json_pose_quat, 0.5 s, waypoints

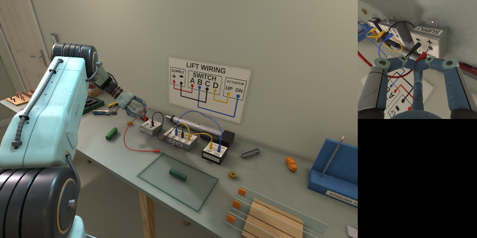R 546 278 954, 32 -69 -65, 69 64 -34, 0, tips 0 -10 133, 5 2 131, -7 6 134. Base. Camera -55 -287 1391, 74 45 -49, 53 -85 2
{"arm": {"position": [0.546, 0.278, 0.954], "rotation": [0.292, 0.299, 0.857, -0.300], "gripper": 0.000, "thumb": [0.000, -0.010, 0.133], "index": [0.005, 0.002, 0.131], "middle": [-0.007, 0.006, 0.134]}, "base": [0.000, 0.000, 0.000]}

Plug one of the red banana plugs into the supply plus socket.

{"arm": {"position": [0.548, 0.277, 0.950], "rotation": [0.289, 0.304, 0.861, -0.286], "thumb": [0.000, 0.001, 0.126], "index": [-0.005, -0.003, 0.123], "middle": [0.007, -0.004, 0.122]}}
